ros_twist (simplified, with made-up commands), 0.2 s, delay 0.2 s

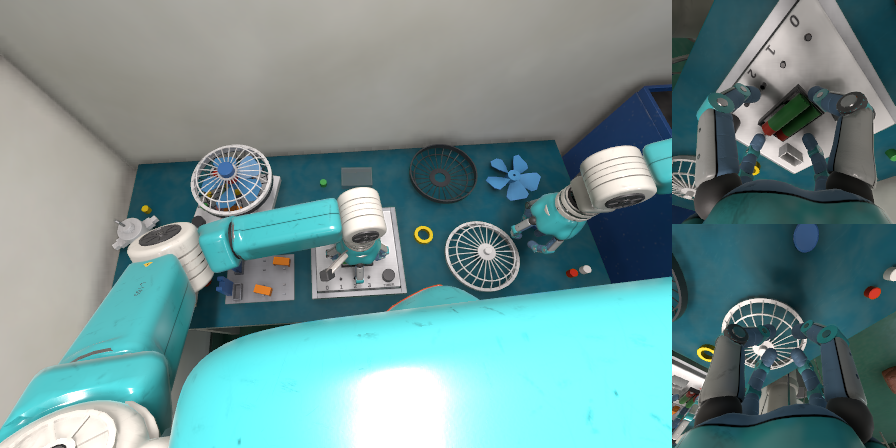R 282 -296 99, -1 0 -100, -100 1 1, 28, tips 0 -21 123, 21 0 123, 0 21 123, -21 0 123. L 288 54 47, -3 -1 -100, 7 100 -1, 71, tips 0 42 123, 41 0 123, 0 -42 123, -42 0 123. Base. Camera 110 109 694, 38 -3 -93, -12 -99 -2

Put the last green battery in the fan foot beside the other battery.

right_twist: {linear: {x: 0.000, y: 0.000, z: 0.000}, angular: {x: 0.00, y: 0.00, z: 0.00}}
right_gripper: {position: 0.029}
right_thumb: {thumb_x: 0.000, thumb_y: 0.000, thumb_z: 0.000}
right_index: {index_x: 0.000, index_y: 0.000, index_z: 0.000}
right_middle: {middle_x: 0.000, middle_y: 0.000, middle_z: 0.000}
right_ring: {ring_x: 0.000, ring_y: 0.000, ring_z: 0.000}
left_twist: {linear: {x: 0.000, y: -0.001, z: 0.025}, angular: {x: 0.02, y: -0.05, z: 0.03}}
left_gripper: {position: 0.060}
left_thumb: {thumb_x: 0.000, thumb_y: -0.042, thumb_z: 0.000}
left_index: {index_x: -0.042, index_y: 0.000, index_z: 0.000}
left_middle: {middle_x: 0.000, middle_y: 0.038, middle_z: 0.000}
left_ring: {ring_x: 0.043, ring_y: 0.000, ring_z: 0.001}
cmd_vel: {linear: {x: 0.000, y: 0.000}, angular: {z: 0.00}}
